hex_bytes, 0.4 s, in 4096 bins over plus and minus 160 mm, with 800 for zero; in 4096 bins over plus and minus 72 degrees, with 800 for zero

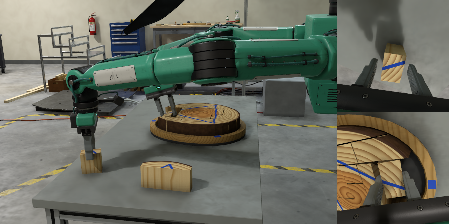R -11 378 1306, 27 96 -7, -94 28 22, 36. L -234 389 979, 0 100 0, 11 0 -99, 57. Camera 441, -1 27 96, 100 3 0

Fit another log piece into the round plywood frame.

80A7FB7FC8027FC8028CA801805802800800800D90
